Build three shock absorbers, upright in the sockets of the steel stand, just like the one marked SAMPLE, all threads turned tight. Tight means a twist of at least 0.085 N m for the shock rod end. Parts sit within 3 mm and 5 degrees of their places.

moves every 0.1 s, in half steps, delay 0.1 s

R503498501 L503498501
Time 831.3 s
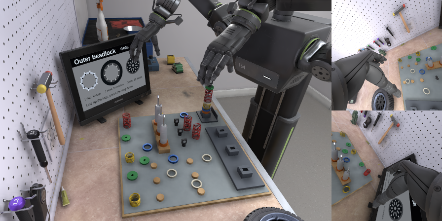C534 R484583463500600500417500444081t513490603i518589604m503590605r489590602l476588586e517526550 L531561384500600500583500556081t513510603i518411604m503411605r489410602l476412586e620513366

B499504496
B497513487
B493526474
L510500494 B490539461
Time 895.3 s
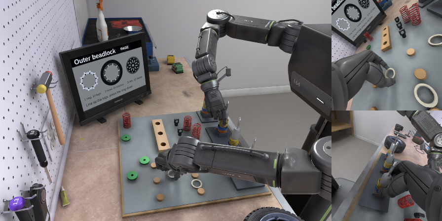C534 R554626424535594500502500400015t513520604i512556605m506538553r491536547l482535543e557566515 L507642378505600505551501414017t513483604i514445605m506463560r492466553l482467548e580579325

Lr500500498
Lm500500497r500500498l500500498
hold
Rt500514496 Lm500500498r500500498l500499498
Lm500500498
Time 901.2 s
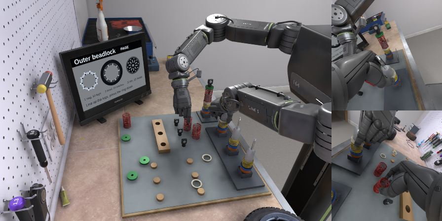C534 R524630435517598500502500400015t513520604i513558605m506537554r492534549l482534544e557569514 L554623424527595518551502414018t512483604i512443605m506462554r492464548l482465543e577560328

R507414497500506500500r500501499 L504500498500498500500t500501500i500499500
R515380494500510500500e514444518 Lt500502500i500498500
R529358491500512500500e516432517 L500494494t500502500i500498500
R544352486500514500500e521428520 L491486484499498503500t500503500i500497500
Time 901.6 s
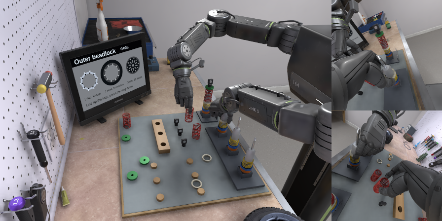C534 R525614434517599499497500400015t513520604i513558605m506537554r492535549l482534544e559561517 L554623424527595518552501414021t512485604i512441605m506462554r492464548l482465543e577560328

R563358481500516500500e526430522 L477484460496496506500t500508500i500490500m500501503r500500501l500501501
R584372472500516500500 L461496431492490512500t500506500m500500505r500500503l500501503
R605396466500516500500 L448514404487484520500m500500505r500501503e539488452
R622426459499512498500 L441532386483478526500m500500505r500503504l501502503e541486453
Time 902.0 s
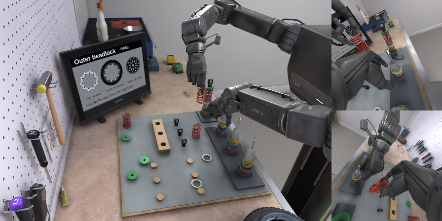C534 R537593430516599498488500401015t513520604i513558605m506537554r492535549l482534544e563550521 L548622415521596516555501417032t512491604i512432605m506462558r492465550l482466546e581558323

R618458461499510498500 L441550386481478527500i500499500m500501504r500502503l500501504
R597488467 L447564396482480525500r500501503
R565506480 L460572421486486519500
L476570451r500500502
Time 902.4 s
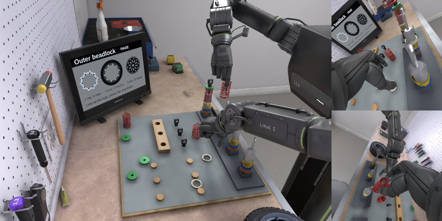C534 R554589424517599497483500401015t513520604i513558605m506537554r492535549l482534544e566545521 L538633396505600507565502424032t512491604i512431605m506463562r492467554l482467550e586560317

L489552479
R506500500 L498530494
L502512499498500501500
hold
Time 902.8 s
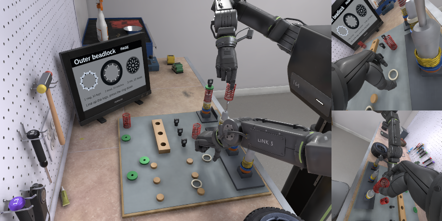C534 R555589424517598497484500401015t513520604i513558605m506537554r492535549l482534544e566545521 L537638394504600506565502424032t512491604i512431605m506464562r492467555l482467550e586563317

hold
R502500499
hold
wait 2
R503500501
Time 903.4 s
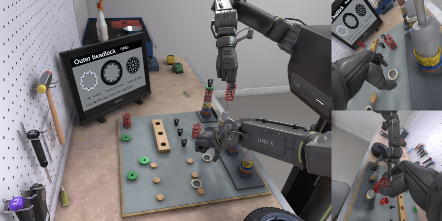C534 R555589424517598497484500401015t513520604i513558605m506537554r492535549l482534544e566545521 L537638394504600506565502424032t512491604i512431605m506464562r492467555l482467550e586563317

Rt502507499
hold
R502500499
hold
hold
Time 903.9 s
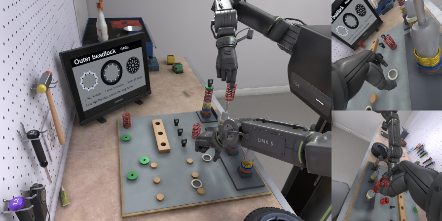C534 R555589424517598497484500401015t514520605i513558605m506537554r492535549l482534544e565545521 L537638394504600506565502424032t512491604i512431605m506464562r492467555l482467550e586563317

R502522499t500512497i501489497r500501499l500501499 L503512501t500494500i500505500
R500544500t500513497i501487497m500500499e492512497 L503522503
R500564500t500514496i501486496e490518496 L503528503i500505500
R500568500 L503524503t500496500i500505500
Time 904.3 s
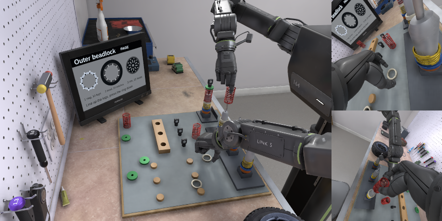C534 R554595424517598497484500401015t514521604i512557605m506537554r492536548l482535543e565547521 L537641395504600506565502424025t512486604i512435605m506464562r492467555l482467550e586565317

R502566499m500500499 Lt500496500i500505500
R504560498 Li500505500
R504554498 Lt500496500i500505500
R502546499 Li500505500
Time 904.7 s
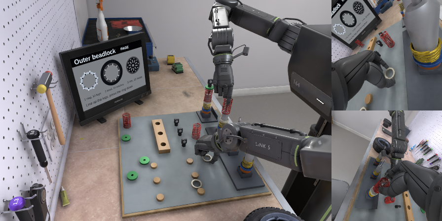C534 R555607424517598497484500401014t513521604i512558605m506537553r492536548l482535543e563551520 L537642395504600506565502424020t512484604i512441605m506464562r492467555l482467550e585566317

R501532502 Lt501496500i501505500
Lt501497500i501503499
Lt501492499i501507498m500500499r500499499l500500499
Lt501486497i501512496m500500497r500500497l501500498
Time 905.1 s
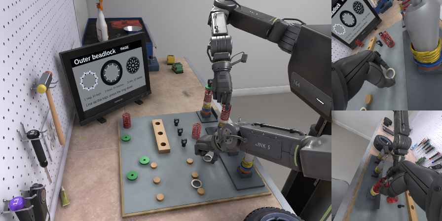C534 R554610424517598497484500401014t513521604i512558605m506537553r492536548l482535543e562553520 L537642395504600506565502424019t512485604i513443605m506463562r492467555l482467550e585566317

Lt501485497
Li502511497m500500497r500500498l501499498
Lt502485497m500500497r500500498l501500498
Lr500500498l500500498
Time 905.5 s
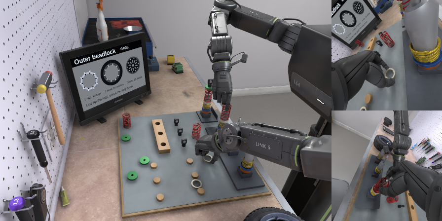C534 R554610424517598497484500401014t513521604i512558605m506537553r492536548l482535543e562553520 L537642395504600506565501424017t512484604i514445605m506463558r492466552l483467547e585566317

Li501511497m500500497r500500498l500500498
hold
Lm500500497r500500498l500500498
hold
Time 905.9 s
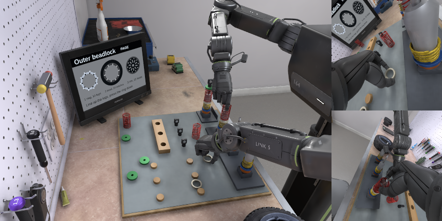C534 R554610424517598497484500401014t513521604i512558605m506537553r492536548l482535543e562553520 L537642395504600506565501424017t512484604i513445605m506463554r492467549l482467544e585566317

hold
Rt499507499i501493499 L503476501t502487498i501509498m500499499r499499499l500499499
R501498502500498500500t500499500i500499500 L503446501t502488498i501508498m500499499
Ri500501500 L505406502t501490498i501508498e515444490
Rt501499500i500501500 L512378504r500499499l500499499e523428487
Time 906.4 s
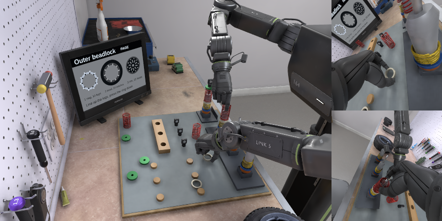C534 R554610424517598497484500401016t513519605i512558605m506537553r492536548l482535543e562553520 L537638395504600506565502424017t513483604i513444605m506462553r491466548l482466543e587562316

R491494499500502500500t500499500i500502500 L522362506500510500500t500491498i501508498
R474496500500508500500t500497500i500503500e496492491 L532358509500520500500t500492499r500499499
R439518499500524500500t499492500i500508500m500499503r500500501l500500501 L546362514500536500500r500499500
R409548498500542500500m500500505r500500503l500498504 L561372518500546500500t501492499
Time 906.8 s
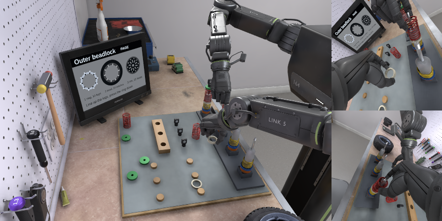C534 R550610424517598496480500402022t513516605i512563605m506537553r492536548l482535544e562552520 L541613396504600505558502419018t512483604i512443605m506462553r492465547l482465543e592551314

R391574497500552500500m500500506r500500504l500499503 L579396524499548498500i501507499l500500501
R391586497501552502500t500498500m500500505r500498505l501498503 L590424526499542498500e520482490
R419580498501538502500m500500504r500498504l501499503 L583462524501528497500e516486491
R452566498m500500503 L566490519502516499500
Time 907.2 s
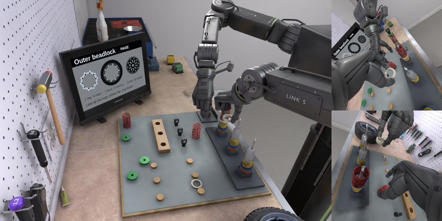C534 R535620423517598493457500410029t512511605i512568605m506537560r492535553l482533547e558556515 L552600399505600504540501408018t512483604i512443606m506462553r492464548l482465543e596547312

R480542497i501500500r500500502 L541504511
Rl500500501
Rl500500501
hold
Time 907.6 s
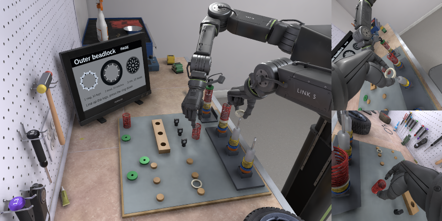C534 R530627423516598492452500412029t513511605i513568605m506537562r492534555l482533549e557558514 L559600401505600504535502406018t512483604i512443606m506462553r492464548l481465543e596546311

hold
L503500501t500493499m500500501
hold
hold
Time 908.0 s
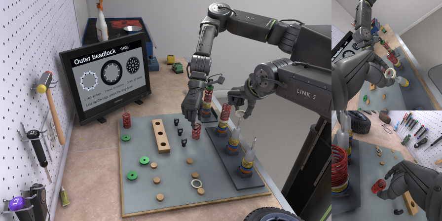C534 R530627423515598492452500412029t513511605i513568605m506537562r492534555l482533550e557558514 L559600401506600504535502406018t512483604i512443606m506462554r492464548l481465543e596547311

L503502501
hold
hold
hold
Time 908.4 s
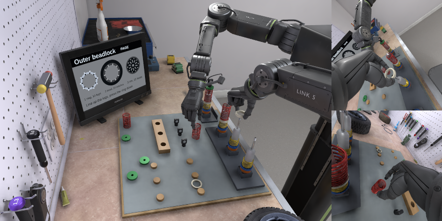C534 R530627423515598492452500412029t513511605i513568605m506537562r492534555l482533550e557558514 L559600401506600504535502406018t512483604i512443606m506462554r492464548l481465543e596547311

hold
R504508500t500505500i500495500 L502520499
R506518500 L501542497
R506522500t500505500i500495500 L504560498
R506520498t500505500i500495500 L502564499
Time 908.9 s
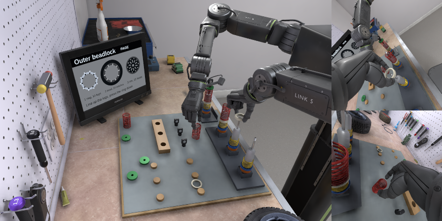C534 R531630423516598492452500412022t513515605i513562605m506537562r492534555l482533550e557560513 L559607401506600504535502406018t512483604i512443606m506462554r492464548l481465543e595549311

R504512498t500504500i500495500 L504558500e487520505
Rt500504500i500495500 L503548501500500500500
Rt500504500i500495500 L502540499500500496500
Rt500502500i500499500 L500534500504500488500
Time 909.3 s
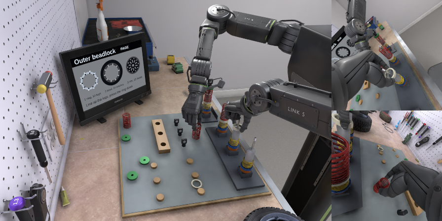C534 R531631423515598492452500412016t513519605i513558606m506537562r492534555l482533550e556560513 L559615401507600505535502406018t512483604i512443606m506462554r492464548l481465543e593552312

Rt500504499i500495499 L499532498506500478500
R503500501t501507498i501492498m500500497r500500497l500500498 L497532499511500469500
Rt500507498 L497534497512500467500
Rt500508498i501491498l501500498 L497532499513500469500
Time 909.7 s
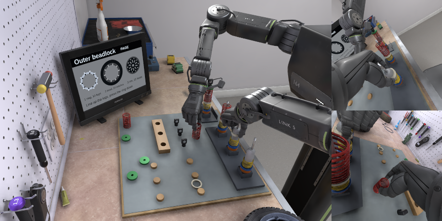C534 R531631423515598492452500412015t513519604i513558605m506537559r492534553l482533548e556560513 L559621401523597510535501406018t512483604i512443606m506462554r492464548l481465543e592559312

Rm500500497r500500498l501501498 L499522498509500479500
Rr500500498
Rt501508499m500500497r500500498l500500498
hold
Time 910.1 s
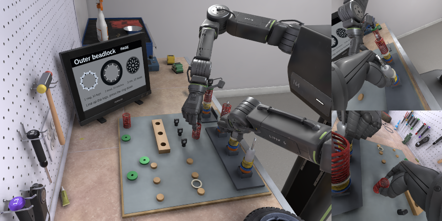C534 R531631423515598492452500412015t512519604i513557605m506537556r492534551l483533546e556560513 L559623401530594513535502406018t512483604i512443606m506462554r492464548l481465543e591563312

Rm500500498r500500498l500500498
hold
R504482498 Lt501496499i501504499
R504452498e504470500 Lt499500500i500501500
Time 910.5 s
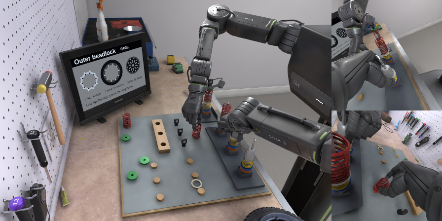C534 R531631423516598492452500412015t513519605i513557605m506537555r492534549l482533545e556560513 L559623401530595513535502407018t512483604i512443606m506462554r492464548l481465543e591563312

R507412495r499501499l500501499e510452504 Lt500501500i500499500
R515376490 Lt500502500i500498500
R529354480 L498494496500496500500t500502500i500497500
R542348470 L488486487499494503500t500503500i500497500e504488498
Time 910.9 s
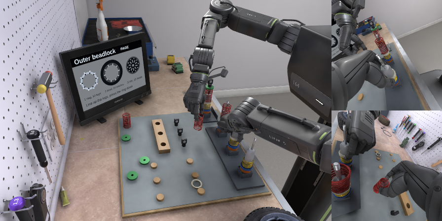C534 R533611421515598492451500413015t513519605i513557605m506537555r491535548l482534544e559552515 L558622401530595513536502407022t512485604i512440606m506462554r492464548l481465543e591563312

R560358456 L470488469498480505500t501507500i500490500m500501503r500500501l500500501e516482487
R579374440500500500500 L447498444496458510500t501507500i500490500m500501506r500500503l501502504e531478476
R597400426 L429514421491432515500t501504500m500501506r500501503l500501503e539470473
R608430415 L419526406485408517500i500497500m500500505r500503504
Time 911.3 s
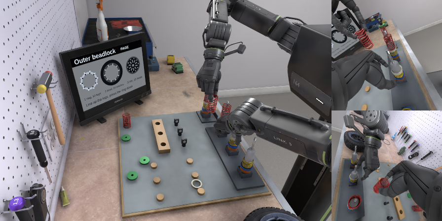C534 R543593413515599492451500413015t513519605i513557605m506537555r491535548l482534544e560539510 L551622394523596516553501415032t512492604i512431606m506464559r492465550l482467546e595560309

R604462421 L415532403480396519500r500502503l501501502
R585492438 L413536403477390518500r500501503l501501503
R557506460 L411540409479398517500m499500501
L412546415482414514500r500500502
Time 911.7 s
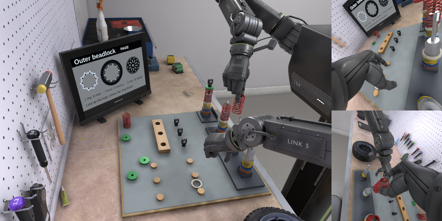C534 R558589401515599492451500413015t513519605i513557605m506537555r491535548l482534544e559531500 L537629377507599513591499458033t513492604i512430606m506463562r492467554l482467549e598557307

L425550431487440510500l500500501
L452550455491466506500
L476540477
L492524490
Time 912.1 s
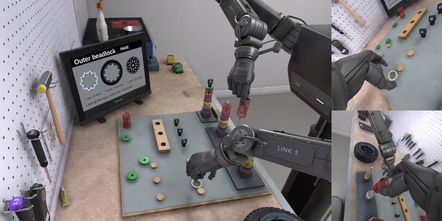C534 R559589400515599492451500413015t513519605i513557605m506537555r491535548l482534544e559531499 L526637368500600508599501483033t513492604i512430606m505463562r492467555l482467550e596563308

hold
hold
R503500501
hold
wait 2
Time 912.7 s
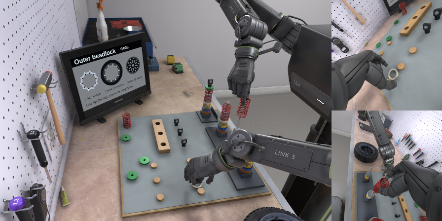C534 R559589400515598492451500413015t513519605i513557605m506537555r491535548l482534544e559531498 L526638368500600508599502484033t513492604i512430606m505464562r492467555l482467550e595564309

hold
L502498504
hold
hold
L503498501
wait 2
R501522502t501513497i502488497m500500499r500501500 L501512502t500495500i500503500
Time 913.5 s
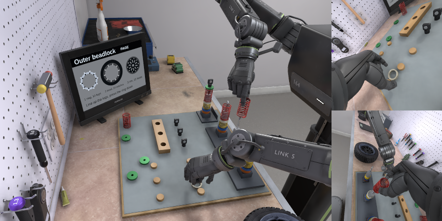C534 R559589400515599492451500413015t513519605i513557605m506537555r491535548l482534544e559531498 L526638368500600508599502484032t513491604i512430606m505464562r492467555l482467550e595564309

R499544503t501514496i502486496m500501499r500501499e491516493 L501522502
R499564503t501515496l500501499e485524489 L501528502t500495500i500504500e489512509
R501570502m500501499e482528488 L501522502t500496500i500505500
R503566503e480532489 L501514502t500496500i500506500
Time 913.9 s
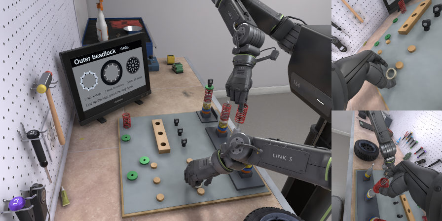C534 R559598400515598492451500413015t513520604i513557605m506538554r491536547l482535543e557534497 L525642368500600507599502484025t513486605i512434606m505464562r492467555l482467550e594566309

R503562503e481532490 Lt500496500i500506500
R503554503 Lt500496500i500507499
R503548501 L503502501t500496500i500507500
R503532501 Lt500495500i500507500
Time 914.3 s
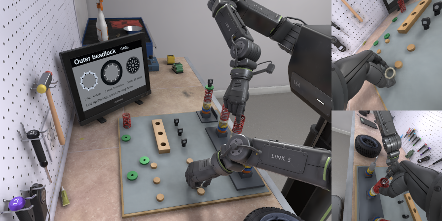C534 R559608401515598492451500413015t513520604i513557605m506538553r491536547l482535543e554539495 L526642368500600508599502484019t512485605i513442606m505464562r492467555l482467550e594566310

hold
R501504502 Lt500498499i500503499
Lt501492499i501508498r500499500
Lt501487497i501512496m501500498r500500498l500500498
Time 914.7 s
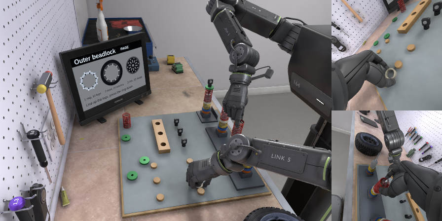C534 R559610401515598492451500413015t513520604i513557605m506538553r491536547l482535543e553541495 L526642368500600508599501484018t512485605i513445606m505464562r492466555l482467550e594566310

Lt502484497i502514496m501500497l501500498
Lr500500497
Lm500500497l501499498
Lr500500498
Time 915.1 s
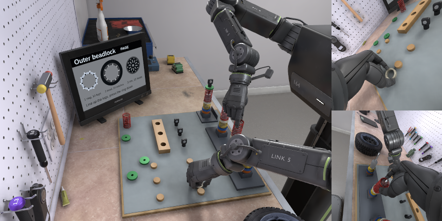C534 R559610401515599492451500413015t513520604i513557605m506538553r491536547l482535543e553541495 L526642368500600508599501484017t512484604i513445605m506463558r492466552l483467547e594566310

R501500502 Lt501485497m500500497r500500498l500500498
hold
Lm500500497r500500498l500500498
hold
Lm500500498r500500498l500499498
hold
Rt500507499i501493499 L503486501500504500500t501487498i501511497m500499499r500499499
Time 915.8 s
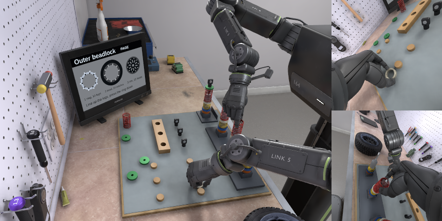C534 R559610401515599492451500413015t513520604i513557605m506538553r491536547l482535543e553541495 L526642368500600508599501484017t512484604i513445605m506463554r492467549l482466544e594566310

Rt500499500i500499500 L505456502500510500500t501488498i501510497m500499499r500499499l500499499
Ri500501500 L517418504500528500500t501489498i501509497
R503498501500498500500t500499500i500501500 L536384509498550501500i501509498r499499499
R497494503t500499500i500502500 L559368517500574500500t501490499e556428473
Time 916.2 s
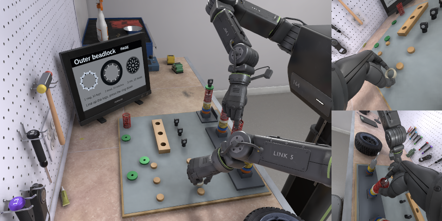C534 R558610401515598492451500413018t512518604i513559606m506538553r491536547l482535543e553541495 L527635368501600507597501475018t512484604i512445605m506462553r492466548l482465543e597559308

R482486509500500500500t500497500i500503500 L579364524500592500500i501508498r500499499e565446469
R456486520500504500500t500492500i500509500m500499503r500500501l500498502 L596372528503602501500t501491499r500499500e565472469
R425494533500506500500t500493500i500508500m500500505r500497503l500499502 L609382534503606501500
R397506544500510500500t500496500r500498505l500498505 L618394536502598499500
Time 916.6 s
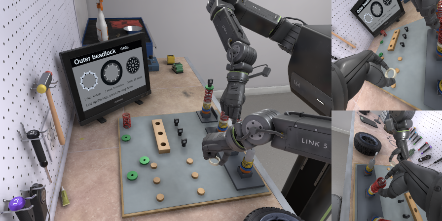C534 R554608402515598492451500413025t512514605i513564606m506538555r491536548l482534544e555540498 L539614371503600505574501433018t512483605i512444605m506462553r492465547l482465543e608552303

R375516553500512500500m499500505r500499503l500500503 L623410538502582499500
R364520557500516500500m499499504r500500502 L610434533501558497500
R360524559501518502500r500500502l501500501e499534524 L589466527501534497500
R360524559501520502500m500499502l501500501e495538515 L559490517
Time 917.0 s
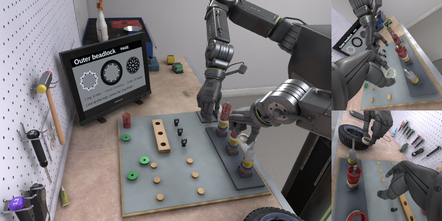C534 R534610410515598491445501416029t512511604i513568606m505537561r491534552l481534547e555545504 L558600377505600504539502408018t513483605i512444605m506462553r492464547l482465543e615552300

R359526557501522502500r500500502l500500501e492540507 L533502508
R359526557501522502500r500500502l500500501e489544500
R359526557501522502500l500500501e485546491
R362526558501522502500e482550482
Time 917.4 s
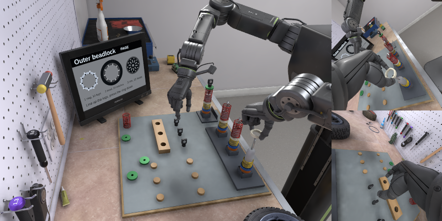C534 R511615419514598489436501423028t512511604i513568606m505536562r492534554l482533548e554552505 L563600378506600504535502406018t513483605i512444605m506462553r492464547l482465543e617553299

R361526556499520503500r500500501l500500501e480550471 Lt500492498m500500501l500500501
R363528556499518503500
R361530556499516503500
R367530554501514502500
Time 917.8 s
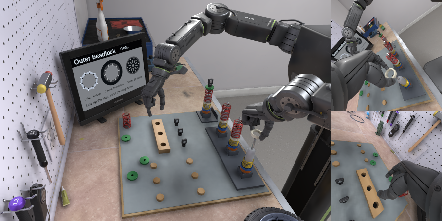C534 R488619428513598487428500430028t512511604i513568606m505536562r492534555l482533550e550561500 L563600378506600504535502406018t512484604i512445605m506463554r492464548l482465544e617553299

R373530549501510502500l501499501
R397532539
R431534526501504502500
R465530514
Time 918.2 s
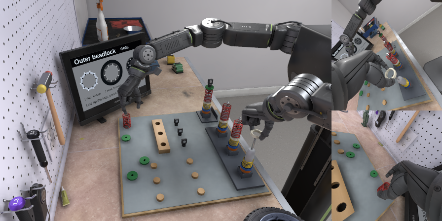C534 R467624436512598487425500434028t512511604i513568606m505536562r492534556l482533550e547571485 L563600378506600504535501406018t512484604i512445605m506463554r492464548l482465544e617553299

R489520505
L503498503
hold
hold
